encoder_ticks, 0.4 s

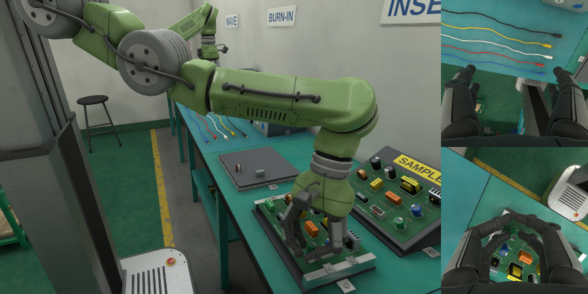R joints 30 -9 56 37 132 111 -6, 392 -441 866, -21 -12 -97, -51 86 0, 2, tips 19 -11 143, 18 7 143, -18 13 146, -18 -14 146. L joints 23 -19 63 70 117 151 -166, 429 348 1017, -1 0 -100, 18 -98 0, 126, tips 18 74 147, 18 -74 147, -18 -74 147, -18 74 147. Torso joints 847. Base. Camera 165 -694 1227, 25 86 -44, 96 -29 -3
2394,1947,2685,2466,3550,3306,1976,2,19,-11,143,18,7,143,-18,13,146,-18,-14,146,2313,1826,2766,2848,3378,3769,160,126,18,74,147,18,-74,147,-18,-74,147,-18,74,147,847,0,0,2048

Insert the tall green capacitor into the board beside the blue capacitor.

2395,1956,2669,2462,3557,3291,1984,0,19,-5,141,18,-2,139,-18,-6,137,-18,4,137,2313,1826,2766,2848,3378,3769,160,126,18,74,147,18,-74,147,-18,-74,147,-18,74,147,848,0,0,2048
